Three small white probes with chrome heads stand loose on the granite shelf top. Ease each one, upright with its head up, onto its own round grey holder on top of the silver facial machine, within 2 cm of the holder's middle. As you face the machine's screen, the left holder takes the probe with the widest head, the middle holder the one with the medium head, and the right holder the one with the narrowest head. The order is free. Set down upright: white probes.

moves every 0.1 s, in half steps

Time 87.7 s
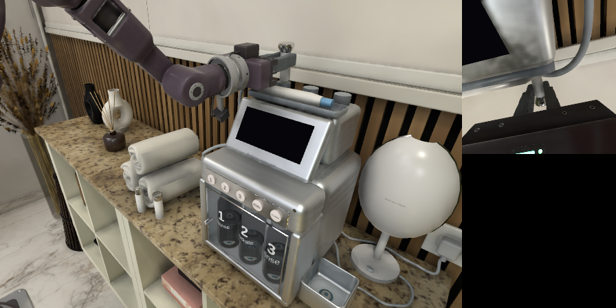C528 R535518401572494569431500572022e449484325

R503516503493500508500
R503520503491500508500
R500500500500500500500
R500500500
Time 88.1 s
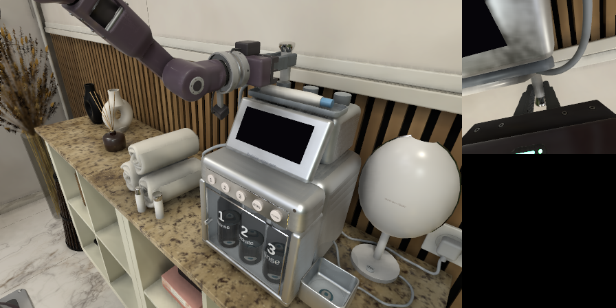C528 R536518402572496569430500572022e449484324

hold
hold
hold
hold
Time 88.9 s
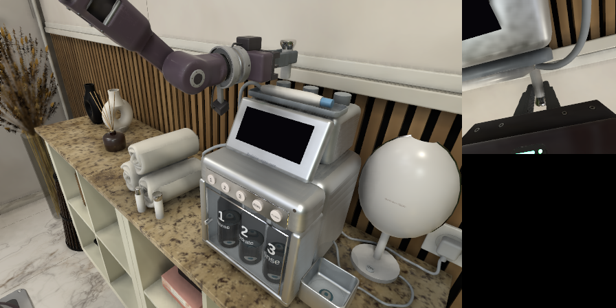C528 R536517402572500570430500572022e448483323

hold
R500502500497500503500
hold
R500500500
hold
R500502500
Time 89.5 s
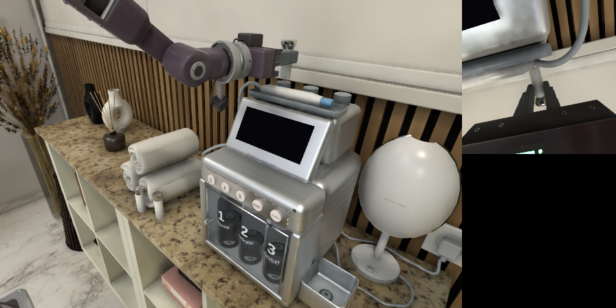C528 R536517402572503569430500572022e447483323

R500504500
R500506500
R500508500
R500510500
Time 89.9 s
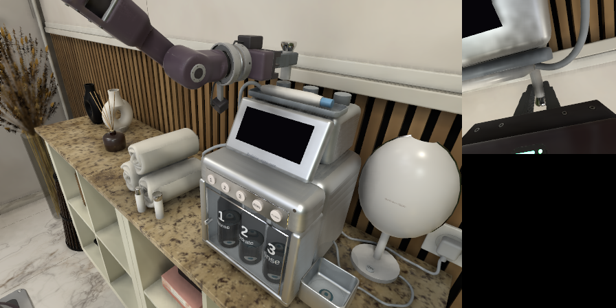C528 R536518402572503569430500572022e448483323

R500510500
hold
hold
hold
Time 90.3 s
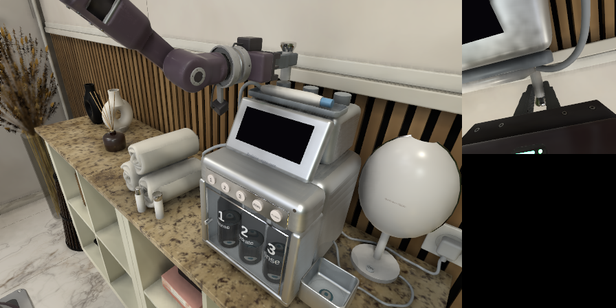C528 R536518402572502569431500572022e448483323

hold
hold
R501510503
R501508503
R503508499
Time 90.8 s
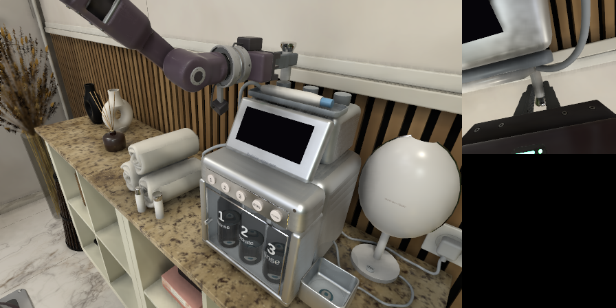C528 R536518402572502569431500572022e448483323

hold
R501508498
R498508499
hold
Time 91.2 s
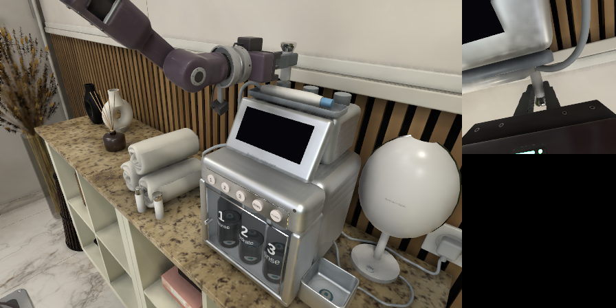C528 R536518402572502570430500572022e448483323

R498508499
R496508501
R497508501
R499508504
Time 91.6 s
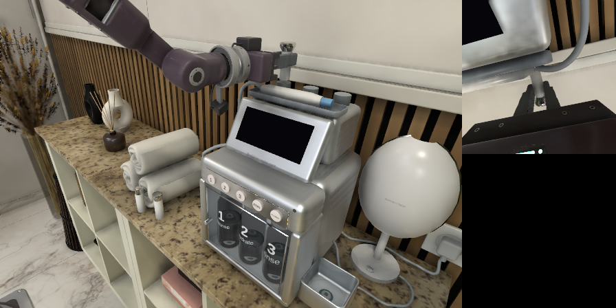C528 R536518402572502569431500572022e448483323

R501508504
R503510505
R505508506
hold
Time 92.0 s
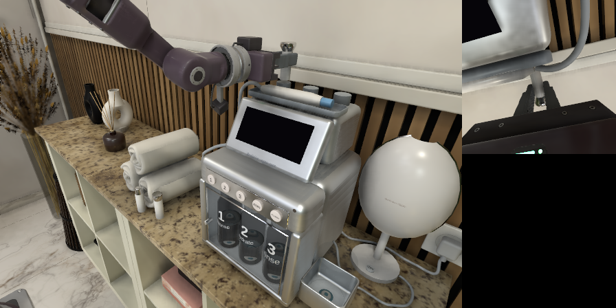C528 R536518402572502569431500572022e448483323

R503508503
R504508501
R503508497
hold
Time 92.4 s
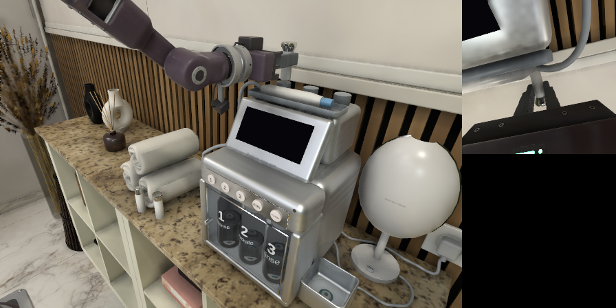C528 R537518403572502570430500572022e448483323

R502508494
R502508492
R501508492
R498508493
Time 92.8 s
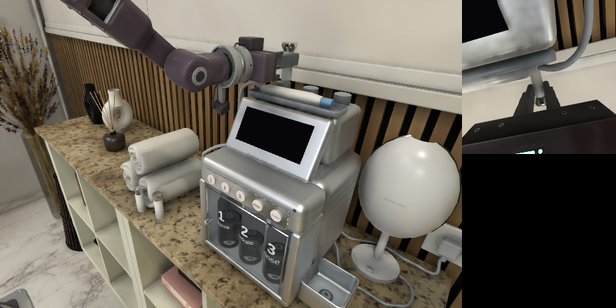C528 R537518402572502570430500572022e448483323

R495508496
R496508501
R496508501
R495508503
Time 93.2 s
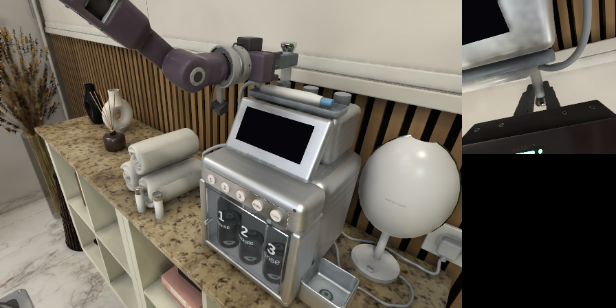C528 R536518401572502569431500572022e448483323

R494508505
R497506503
R500502500
R501504498
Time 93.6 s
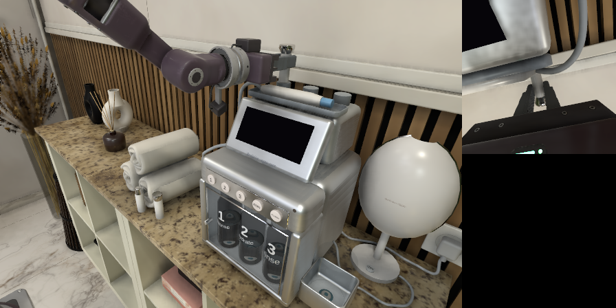C528 R536520402572503569431500572022e447483323

R501506498
R500506500
R500508500
R500508500
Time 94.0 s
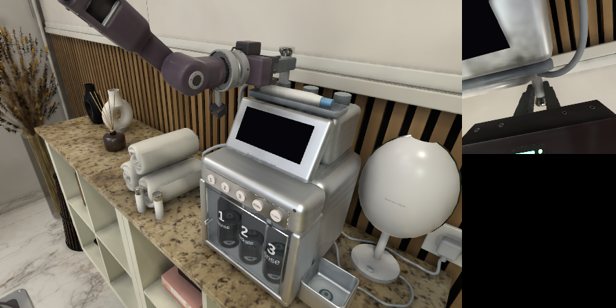C528 R536521402572503569430500572022e448483323

R502508501
R502508501
R500506500
R498506499
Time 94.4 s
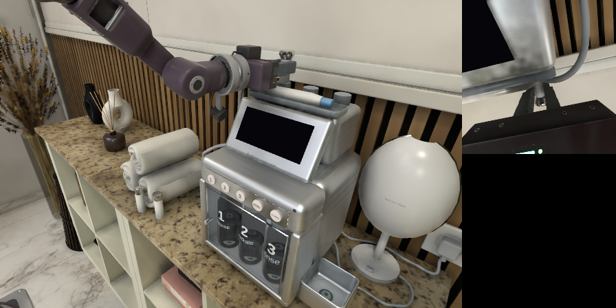C528 R536523402572503569431500572022e449484324

R500508500
R500508500
R500508500
R500508500
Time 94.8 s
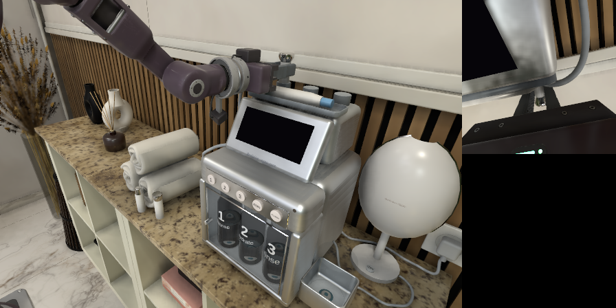C528 R536524401572503569430500572022e449484325

R500510500
R500508500
R499510502
R499512502
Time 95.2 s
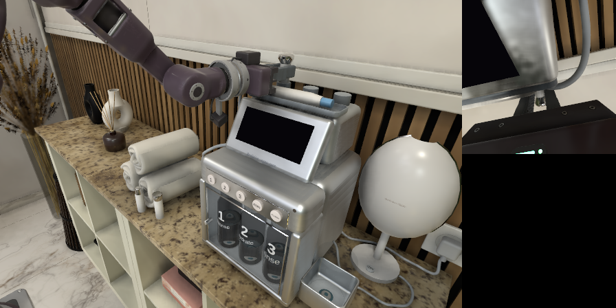C528 R536525401572502569431500572022e449485325

hold
hold
R500510500497500501500
R500508500
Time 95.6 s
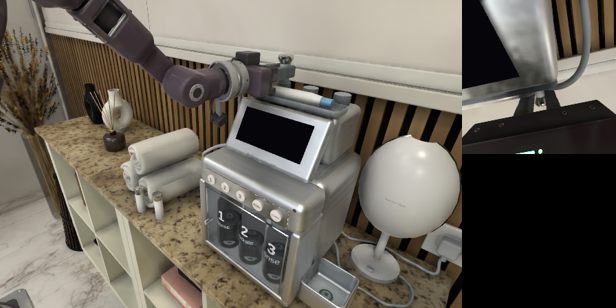C528 R536525401572502569431500572022e449485325

R500508500500500500500
R500500500
hold
hold
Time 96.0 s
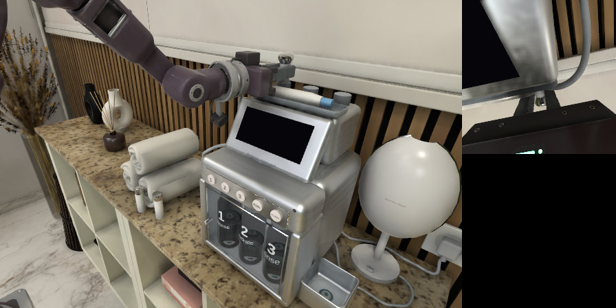C528 R536525401572502569431500572022e449485325

hold
hold
R500500500500500500529
hold
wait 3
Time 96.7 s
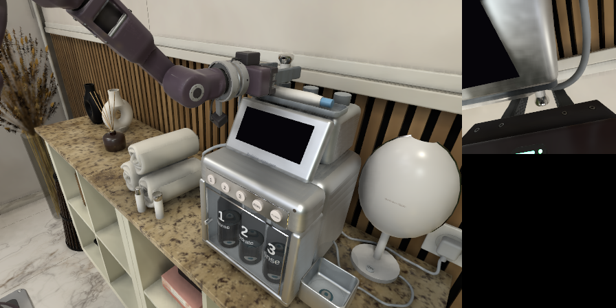C528 R536525401572502569431500572051e449485325

hold
hold
hold
hold
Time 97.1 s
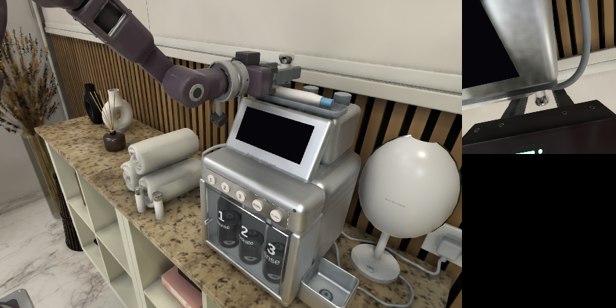C528 R536525401572502569431500572051e449485325

R487492488
R471480474
R445470455499498502500
R424466449497494503500
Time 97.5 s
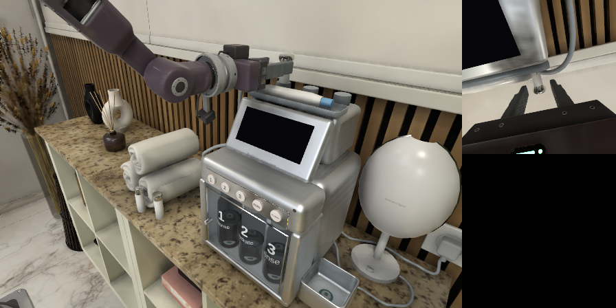C528 R528520395571502570430500571051e445481319

R408482465491484508500
R401504487486476512500
R399526508483470514500
R402538517481466515500
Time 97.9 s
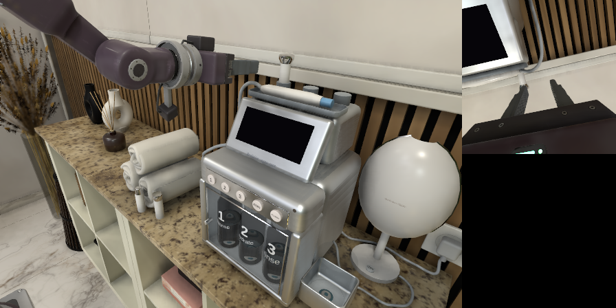C528 R509522393559514580419500559051e435476306

R409544522479464514500
R412550520477464512497
R412554518477466512500
R410560518478466510500
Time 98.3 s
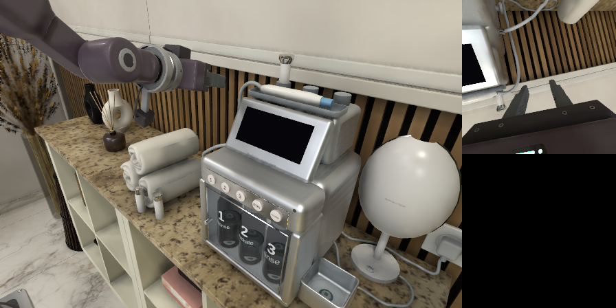C528 R492531397538530588408501539048e432475301

R415564515478464510500
R419570512479464508500
R422578509477464507500
R425586505477464505500
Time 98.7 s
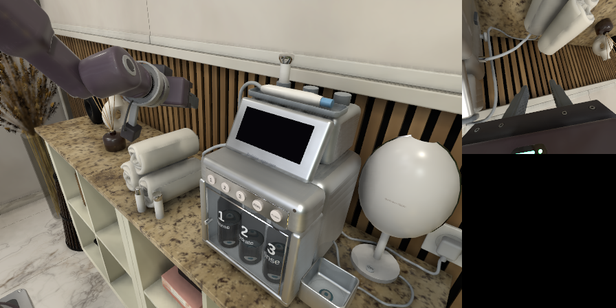C528 R476545399515545588401500517048e434475303

R430594503478462503500
R435602498477462501500
R441610494477462501500
R446614491479464500497
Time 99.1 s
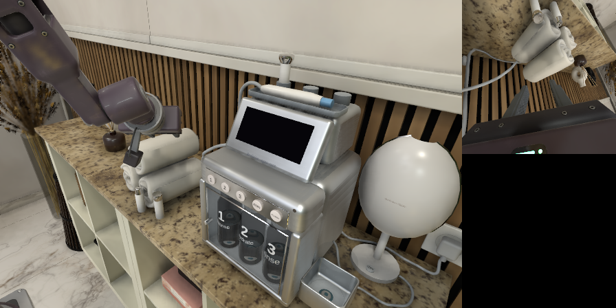C528 R464565399494557582400501492048e441478311

R454620485479464500500
R461620483478466497500
R473612479480468496500
R482600477483474495500
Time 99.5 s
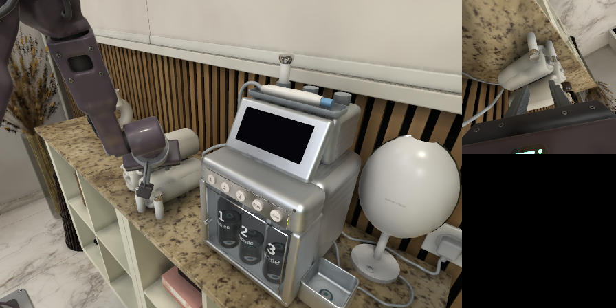C528 R457588395478567571405500470045e453485325

R494576479489482496500
R500550485492488498500
R503526490
hold
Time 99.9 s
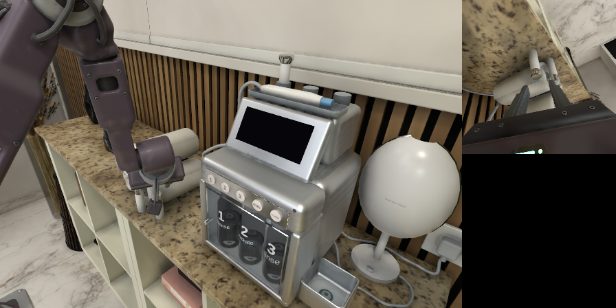C528 R457597393474570566407500463045e459491330

hold
hold
R499510502499502502500
R499524502500506500500
R499536502500508500500
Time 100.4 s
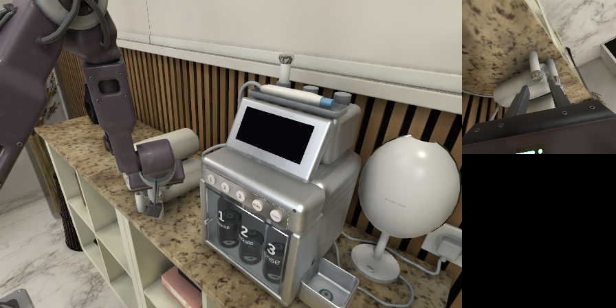C528 R457599393475570566406500465045e459493332

R498542499500506500500
R500538500500504500500
R500530500
R500516500
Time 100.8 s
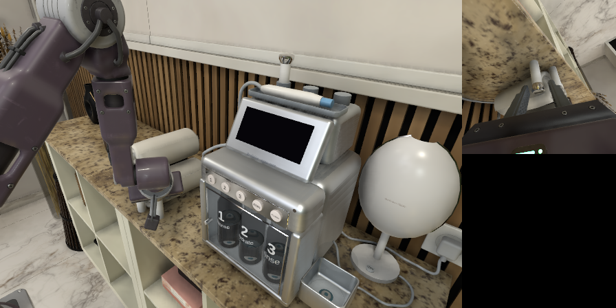C528 R457607393477570567405500467045e461498339

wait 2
R500500500500500500460
R499500502500500500460
R499500502500500500460
hold
